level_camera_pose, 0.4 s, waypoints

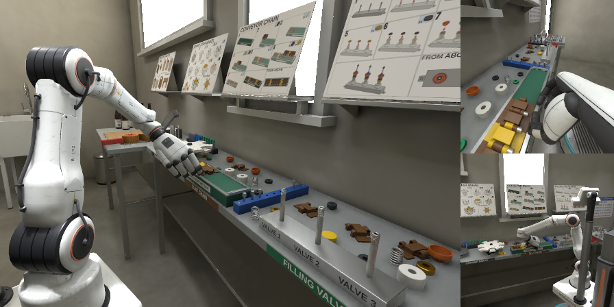R -125 317 908, 46 84 29, 53 0 -85, 9, tips 25 45 155, 25 88 156, 8 62 105, -14 57 93, -31 55 85. Base. Camera 364, 0 25 97, 100 -1 0
R469579477546584529553500415009t500500500i500500500m500500500r500500500l500500500 B500500500

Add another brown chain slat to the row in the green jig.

R494567455540588526550503413028t498487500i498513500
